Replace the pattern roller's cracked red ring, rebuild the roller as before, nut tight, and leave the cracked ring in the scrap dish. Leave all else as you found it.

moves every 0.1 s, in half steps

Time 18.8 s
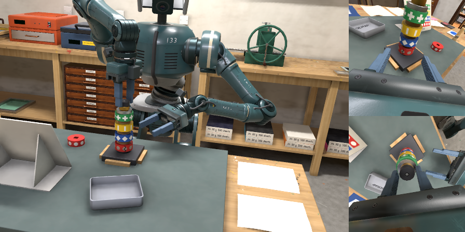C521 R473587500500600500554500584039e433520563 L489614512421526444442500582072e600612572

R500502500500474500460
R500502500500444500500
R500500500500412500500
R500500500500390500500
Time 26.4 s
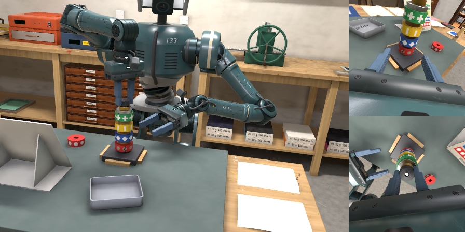C521 R473587501501600500430501428029e423533557 L489613512421526444442500582072e600613572

R500500500499376501500
R500500500499376501500
R501500499499376501500
R501500499499374501500
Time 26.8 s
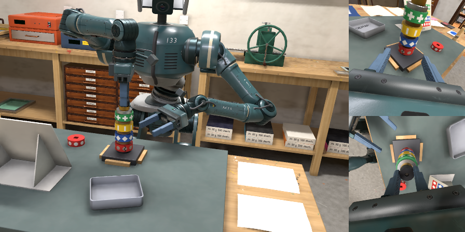C521 R473587501501600500501500400029e422537556 L489614512421526444442500582072e600612572

R500500497499376501500e500508497
R500500497499376501500
R500500497499376501500
R500498497499376501500
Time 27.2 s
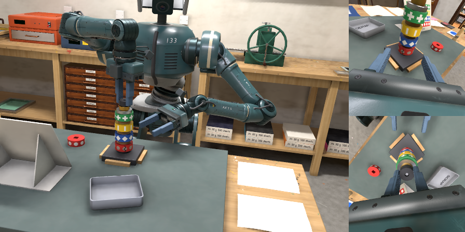C521 R473587501500600501586500448029e421539555 L489614512421526444442500582072e600613572

R500498497499378501500
R500498497499376501500
R500498497499384501500
R500498497499426501500
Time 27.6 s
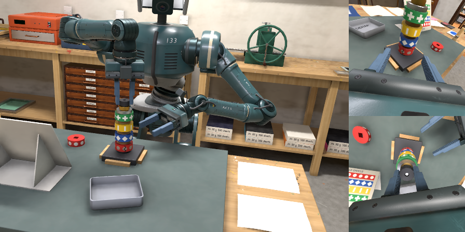C521 R473587501500600501596499529029e421542554 L489613512421526444442500582072e600613572

hold
hold
hold
R500500500500500500500
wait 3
R501500499499528501510
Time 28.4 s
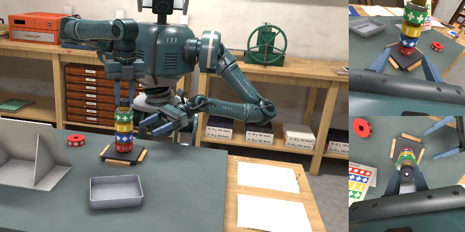C521 R473587501500600501594499534029e421542554 L489614512421526444442500582072e600613572

R500500497499560501500
R500500497499590501500
R500500500499610499500
R501498501499620499500
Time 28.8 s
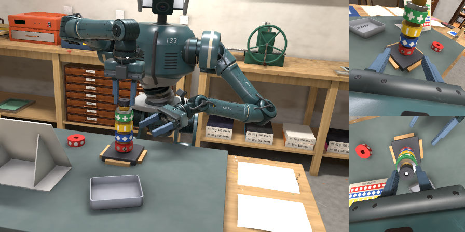C521 R473587500500600500599500487039e421541554 L489614512421526444442500582072e600613572

R499498501499624499500
R500500500500624500500e503484506
R500500500500624500500
R500500500499624499500
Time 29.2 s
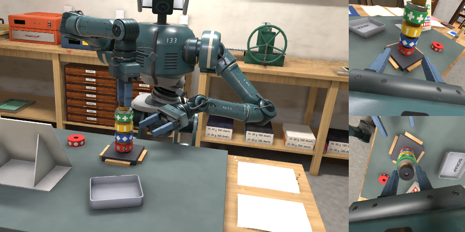C521 R473587501500600500552500415039e422538555 L489614512421526444442500582072e600613572

R500500500499624499500
R500500500500622497500
R500500500499622499500e506480505
R500500500500624500500
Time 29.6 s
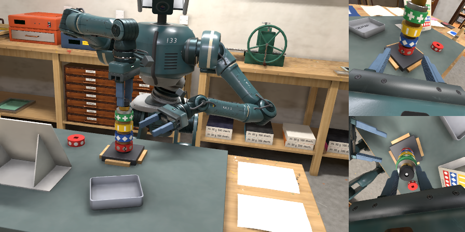C521 R473587501500600500466500406039e422535556 L489614512421526444442500582072e600613572

R501500501500624500500
R501500501499624499500
R499500501500622500500
R500500500500624500500
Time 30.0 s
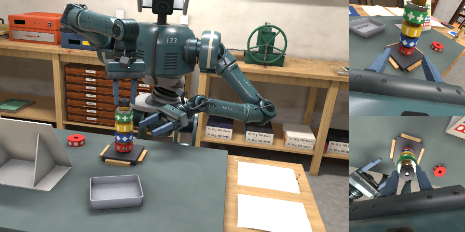C521 R473587501500600500402500478039e423532557 L489614512421526444442500582072e600613572

R500500500500624500500e512478508
R500500500499624499500
R500498500499622499500
R501500501500622500500
